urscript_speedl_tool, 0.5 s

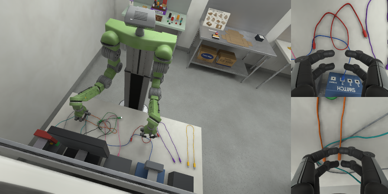R -387 1078 509, -6 100 2, -29 0 -96, 0, tips 18 -8 130, 18 5 131, -18 10 129, -18 -9 129. L 158 1004 353, -1 100 -5, 100 0 -6, 22, tips 19 20 131, 18 -19 130, -18 -19 131, -18 19 130. Base. Camera 1124, 11 81 58, 99 -14 0

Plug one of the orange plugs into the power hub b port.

speedl(in_tool([-0.017, 0.003, 0.037, 0.01, 0.08, 0.13]), a=5) # right
rq_move(211) # right
set_thumb([0.000, -0.023, 0.002]) # right
set_index([0.000, 0.032, 0.003]) # right
set_middle([0.000, 0.017, 0.002]) # right
set_ring([0.000, -0.019, 0.002]) # right
speedl(in_tool([0.000, 0.000, 0.000, 0.00, 0.00, 0.00]), a=5) # left
rq_move(210) # left
set_thumb([0.000, 0.000, 0.000]) # left
set_index([0.000, 0.000, 0.000]) # left
set_middle([0.000, 0.000, 0.000]) # left
set_ring([0.000, 0.000, 0.000]) # left
set_base([0.000, 0.000, 0.000])
